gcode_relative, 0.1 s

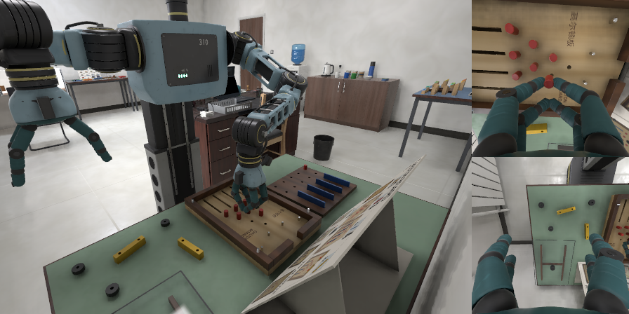R 289 -411 1079, 0 0 -100, 0 100 0, 112, tips 19 -66 131, 19 66 131, -19 66 131, -19 -66 131. L 405 -46 859, -1 1 -100, 100 5 -1, 8, tips 18 10 130, 19 -14 131, -19 -7 128, -19 4 128. Base. Camera 786 -434 1256, -68 61 -41, 67 74 -2

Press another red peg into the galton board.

T2 G91 G1 X0.2 Y-0.3 Z-3.8 A0.0 B0.0 C0.0 S0.0
